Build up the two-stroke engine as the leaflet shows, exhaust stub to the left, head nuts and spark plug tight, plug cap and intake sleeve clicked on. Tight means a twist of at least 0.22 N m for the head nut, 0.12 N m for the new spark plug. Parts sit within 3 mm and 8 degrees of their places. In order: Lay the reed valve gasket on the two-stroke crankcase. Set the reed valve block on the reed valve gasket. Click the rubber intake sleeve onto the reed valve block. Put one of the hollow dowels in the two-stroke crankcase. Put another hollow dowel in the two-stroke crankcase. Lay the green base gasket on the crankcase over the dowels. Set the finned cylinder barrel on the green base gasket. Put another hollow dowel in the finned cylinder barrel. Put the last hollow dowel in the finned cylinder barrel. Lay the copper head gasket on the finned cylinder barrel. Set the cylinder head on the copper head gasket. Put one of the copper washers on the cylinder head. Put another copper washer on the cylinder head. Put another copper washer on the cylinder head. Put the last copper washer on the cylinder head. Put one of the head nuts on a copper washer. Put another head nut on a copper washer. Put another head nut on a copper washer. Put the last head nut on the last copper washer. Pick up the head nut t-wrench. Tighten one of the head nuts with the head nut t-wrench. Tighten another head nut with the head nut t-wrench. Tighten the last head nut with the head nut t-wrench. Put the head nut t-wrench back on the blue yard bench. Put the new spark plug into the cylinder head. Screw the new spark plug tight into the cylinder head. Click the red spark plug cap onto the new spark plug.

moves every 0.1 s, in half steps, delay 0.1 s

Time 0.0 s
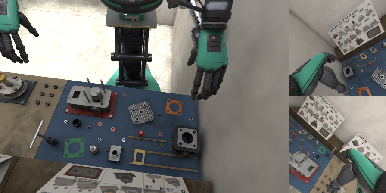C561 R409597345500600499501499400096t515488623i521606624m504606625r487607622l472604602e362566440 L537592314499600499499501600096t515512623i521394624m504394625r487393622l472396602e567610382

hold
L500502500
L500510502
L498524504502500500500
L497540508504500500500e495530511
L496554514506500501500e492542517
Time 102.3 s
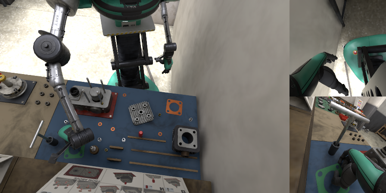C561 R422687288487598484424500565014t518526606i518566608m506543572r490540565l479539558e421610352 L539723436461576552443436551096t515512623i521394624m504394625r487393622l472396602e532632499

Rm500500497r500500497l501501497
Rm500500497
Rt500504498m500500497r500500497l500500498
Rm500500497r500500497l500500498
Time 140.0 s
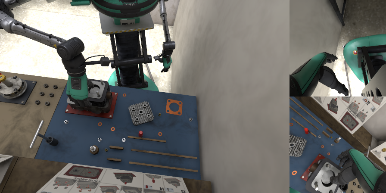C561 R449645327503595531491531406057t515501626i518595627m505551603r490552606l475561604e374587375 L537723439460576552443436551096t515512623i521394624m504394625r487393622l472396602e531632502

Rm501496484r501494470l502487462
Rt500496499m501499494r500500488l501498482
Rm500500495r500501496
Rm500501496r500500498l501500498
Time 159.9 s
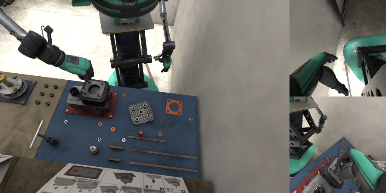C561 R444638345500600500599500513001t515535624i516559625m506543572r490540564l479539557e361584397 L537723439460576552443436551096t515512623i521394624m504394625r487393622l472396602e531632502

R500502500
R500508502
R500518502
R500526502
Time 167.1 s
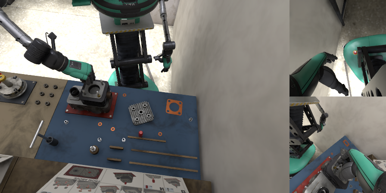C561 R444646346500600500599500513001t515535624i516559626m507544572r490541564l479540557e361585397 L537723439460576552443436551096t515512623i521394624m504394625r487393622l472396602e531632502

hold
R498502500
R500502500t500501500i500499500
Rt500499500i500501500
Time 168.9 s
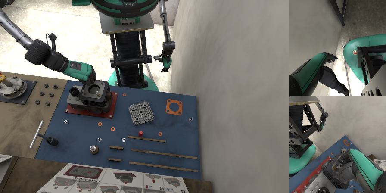C561 R444646346500600500599500513008t515531624i515565625m506544574r490540566l478539559e361585396 L537723439460576552443436551096t515512623i521394624m504394625r487393622l472396602e531632502

Rt500505500i500497500
Rt500504500i500496500
Rt500504500
Rt500504500i500496500
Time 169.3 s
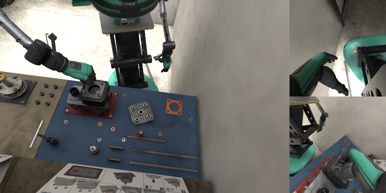C561 R444646346500600500599500513002t515536625i515561625m506544574r490540566l478539559e361585396 L537723439460576552443436551096t515512623i521394624m504394625r487393622l472396602e531632502

Rt500501500i500499500
Rt500502499m500500499r500500499
R500498500i500499499m500500498l501500499
R500494500t500504499i500497499m500500497r500500498
R502496500l500501498
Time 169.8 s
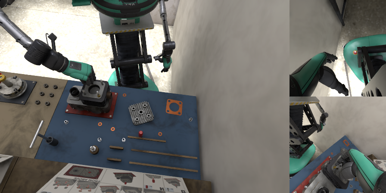C561 R444646346500600500599500513001t515536624i516560625m506544573r490540565l479539558e361585397 L537723439460576552443436551096t515512623i521394624m504394625r487393622l472396602e531632502

R504498499
R504502499
R502502500
R502504500
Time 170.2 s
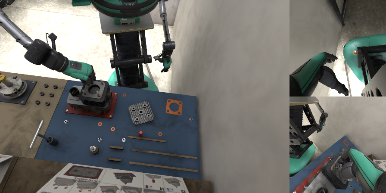C561 R444646345500600500599500513001t515536625i516559625m506544572r490540564l478540557e361586396 L537723439460576552443436551096t515512623i521394624m504394625r487393622l472396602e531632502

Rt500503499i500499500
R502502500t500501500
Rt500499500i500501500
Rt500499500i500502500
R500500500t500499500i500503500
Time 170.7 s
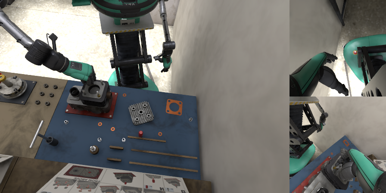C561 R444646345500600500599500513003t515534625i516559625m506544572r490540564l478540557e361586396 L537723439460576552443436551096t515512623i521394624m504394625r487393622l472396602e531632502

Rt500498500i499504500
Rt500494499i499506500m500500501
Ri499504500r500500501l500500501
Rm500500502r500500502
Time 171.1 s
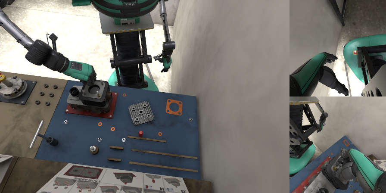C561 R444646345500600500599500513010t515529624i515565625m506544572r490540564l478540557e361586396 L537723439460576552443436551096t515512623i521394624m504394625r487393622l472396602e531632502

Rt500499500l500500501
Rl500500501
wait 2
R498500500
R498498502500498500500t500503500i500498500l501499501
R498498502t500506500i500496500
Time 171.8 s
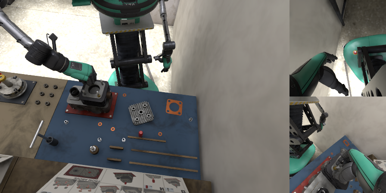C561 R444646345500600500599500513012t515528624i515565625m506544574r490540566l478540559e361586396 L537723439460576552443436551096t515512623i521394624m504394625r487393622l472396602e531632502

hold
Rt500505500i500496500
Rt500505500i500496500
Rt500505500i500496500
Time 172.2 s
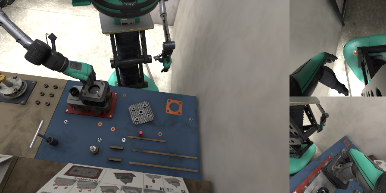C561 R444646346500600500599500514003t515534625i515561625m506544574r490540566l479539560e361585396 L537723439460576552443436551096t515512623i521394624m504394625r487393622l472396602e531632502

Rt500501500
Rt500502499i500498499l500500499
Rm500499499r500500499
R500496500t501503499m500499498r500500498l500501498
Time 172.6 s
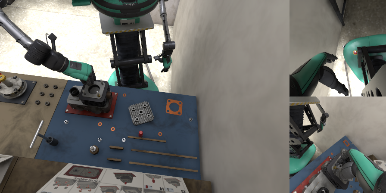C561 R444646346500600500599500514001t515535625i516559625m506544574r490540566l479539559e361586396 L537723439460576552443436551096t515512623i521394624m504394625r487393622l472396602e531632502

R500494500
R502496498
hold
R502502498
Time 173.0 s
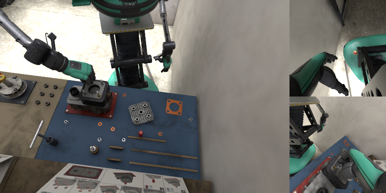C561 R444646345500600500599500514001t515535625i516559625m506543572r490540564l479540558e361586396 L537723439460576552443436551096t515512623i521394624m504394625r487393622l472396602e531632502

Rt500502499i500499500m500500499
R502504500
hold
R500502500t500501500
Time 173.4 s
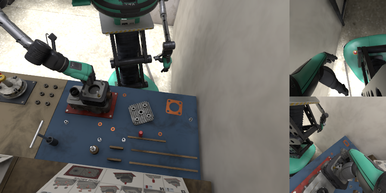C561 R444646345500600500599500514001t515535624i516559625m506543571r490540564l479540558e361586396 L537723439460576552443436551096t515512623i521394624m504394625r487393622l472396602e531632502

Rt500500501i500501500m500500501
Rt500499500i500502500
Rt500498500i499503500
Rt500497500i499503500
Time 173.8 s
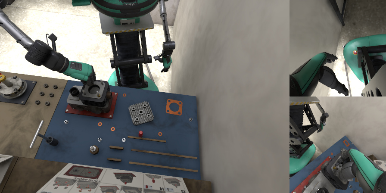C561 R444646345500600500599500514003t515534625i516560625m506544572r490540564l479540558e361586396 L537723439460576552443436551096t515512623i521394624m504394625r487393622l472396602e531632502

Rt500494500i499505500
Ri500503500m500500501r500500501l500500501
Rt500497499i500503500r500500502
Rm500500501
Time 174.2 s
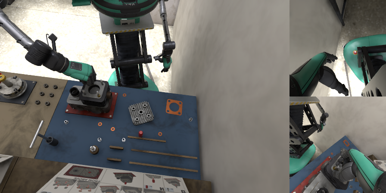C561 R444646345500600500599500514010t515528625i515564625m506544573r490540564l479540558e361586396 L537723439460576552443436551096t515512623i521394624m504394625r487393622l472396602e531632502

Rm500500501l500499501
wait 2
R500490500
R500478500
R500464500
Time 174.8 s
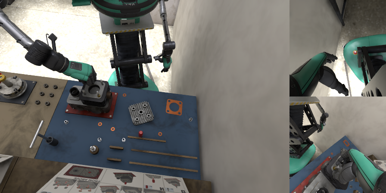C561 R444645345500600500599500514011t515528624i515565625m506544574r490540566l478539559e361585396 L537723439460576552443436551096t515512623i521394624m504394625r487393622l472396602e531632502

R500456500
R500458500
R500464500
R502478500
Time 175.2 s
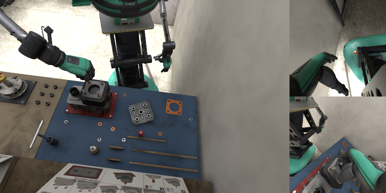C561 R444637345500600500599500514011t515528624i515565625m506544574r490540566l478539559e361584397 L537723439460576552443436551096t515512623i521394624m504394625r487393622l472396602e531632502

hold
hold
hold
Rt500499501i499502501
Rt500491502i499512502
